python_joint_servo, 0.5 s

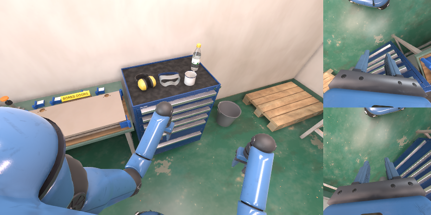R joints -2 13 101 0 -114 2, 502 -201 980, 0 0 -100, 0 100 0, 43. L joints -2 13 101 0 -114 2, 502 198 982, 0 0 -100, 0 100 0, 45. Torso joints 791. Base. Head 24 49. Camera 104 32 1714, 60 27 -75, 41 -91 0
right.servo_j([-0.034, 0.221, 1.767, 0.001, -1.989, 0.038])
right.gripper.move(0.043)
left.servo_j([-0.043, 0.222, 1.771, -0.005, -1.993, 0.041])
left.gripper.move(0.045)
torso.move(0.791)
base.move(0.000, 0.000, 0.000)
head.move(0.422, 0.852)

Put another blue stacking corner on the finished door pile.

right.servo_j([-0.030, 0.215, 1.777, 0.003, -1.991, 0.035])
left.servo_j([-0.048, 0.218, 1.782, -0.007, -1.997, 0.045])
base.move(0.021, 0.061, 0.271)
head.move(0.420, 0.853)
